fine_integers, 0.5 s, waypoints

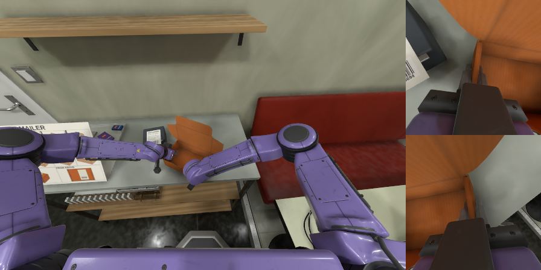R 457 -27 22, 54 -25 -80, -43 -90 0, 13. L 546 163 22, 54 -25 -80, -43 -90 -1, 13. Base. Camera 121 -3 660, 65 0 -76, 0 -100 0
45689,-2710,2222,27909,-6338,9195,1321,54615,16274,2232,27964,-6402,9267,1319,0,0,0

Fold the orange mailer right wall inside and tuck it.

46104,-2505,2020,27938,-6330,9089,384,55021,16473,1933,27984,-6396,9159,404,22,0,0
